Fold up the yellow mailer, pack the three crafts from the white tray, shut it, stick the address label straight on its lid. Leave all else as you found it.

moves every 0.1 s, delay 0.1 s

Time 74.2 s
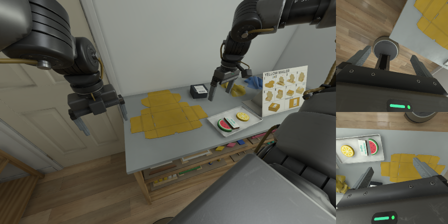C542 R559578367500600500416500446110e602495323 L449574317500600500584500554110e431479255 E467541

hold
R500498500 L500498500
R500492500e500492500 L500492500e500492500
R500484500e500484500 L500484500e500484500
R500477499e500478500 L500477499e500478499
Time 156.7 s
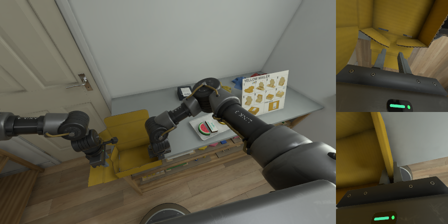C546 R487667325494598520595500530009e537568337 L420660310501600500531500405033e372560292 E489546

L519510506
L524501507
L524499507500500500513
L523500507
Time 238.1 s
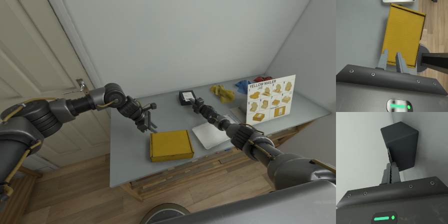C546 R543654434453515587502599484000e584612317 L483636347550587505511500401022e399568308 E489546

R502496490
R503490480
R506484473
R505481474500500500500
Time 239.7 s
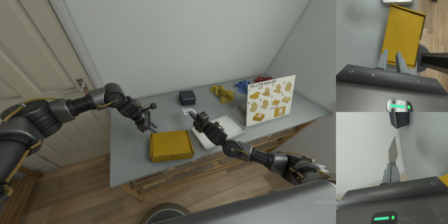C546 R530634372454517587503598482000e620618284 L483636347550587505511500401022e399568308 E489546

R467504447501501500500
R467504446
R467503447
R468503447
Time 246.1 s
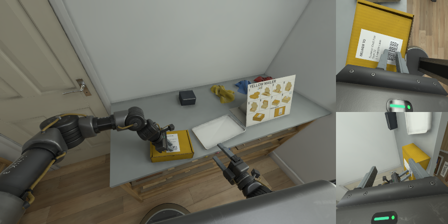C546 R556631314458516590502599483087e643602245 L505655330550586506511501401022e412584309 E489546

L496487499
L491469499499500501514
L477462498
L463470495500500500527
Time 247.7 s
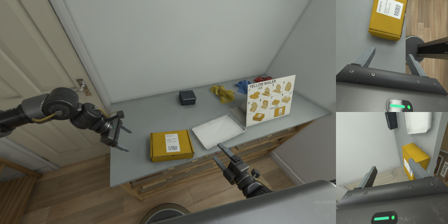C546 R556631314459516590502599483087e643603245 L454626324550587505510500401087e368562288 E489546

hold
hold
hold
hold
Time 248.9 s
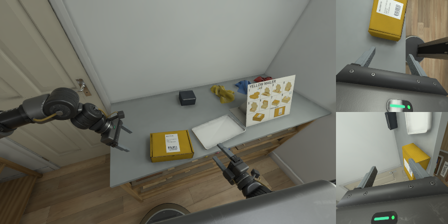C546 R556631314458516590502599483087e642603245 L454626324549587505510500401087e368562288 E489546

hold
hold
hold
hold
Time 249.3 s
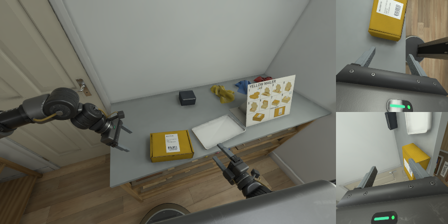C546 R556631314458516590502599483087e642603245 L454626324549587505510500401087e368562288 E489546

done
